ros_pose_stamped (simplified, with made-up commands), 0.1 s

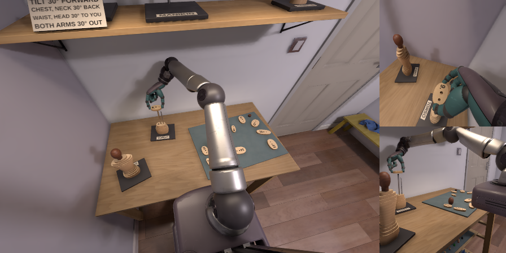R 620 202 255, -46 4 -89, 9 100 0, 35, tips 15 13 124, 15 82 125, 6 45 63, -10 42 56, -22 41 51. Base. Camera 17 138 805, 60 -13 -79, -21 -98 0
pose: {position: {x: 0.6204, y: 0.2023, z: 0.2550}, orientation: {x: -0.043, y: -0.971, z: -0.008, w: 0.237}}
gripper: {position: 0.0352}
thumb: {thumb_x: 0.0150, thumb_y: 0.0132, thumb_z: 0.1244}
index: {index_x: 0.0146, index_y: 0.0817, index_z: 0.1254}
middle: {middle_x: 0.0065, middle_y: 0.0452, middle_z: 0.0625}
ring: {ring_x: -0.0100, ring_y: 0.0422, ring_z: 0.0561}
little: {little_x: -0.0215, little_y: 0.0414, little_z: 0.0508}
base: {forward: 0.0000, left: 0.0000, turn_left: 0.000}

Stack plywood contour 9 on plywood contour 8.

pose: {position: {x: 0.6204, y: 0.1998, z: 0.2477}, orientation: {x: -0.046, y: -0.970, z: 0.002, w: 0.239}}
gripper: {position: 0.0201}
thumb: {thumb_x: 0.0157, thumb_y: 0.0313, thumb_z: 0.1224}
index: {index_x: 0.0162, index_y: 0.0635, index_z: 0.1234}
middle: {middle_x: 0.0065, middle_y: 0.0445, middle_z: 0.0630}
ring: {ring_x: -0.0101, ring_y: 0.0424, ring_z: 0.0559}
little: {little_x: -0.0211, little_y: 0.0415, little_z: 0.0507}
base: {forward: -0.0001, left: -0.0001, turn_left: 0.000}
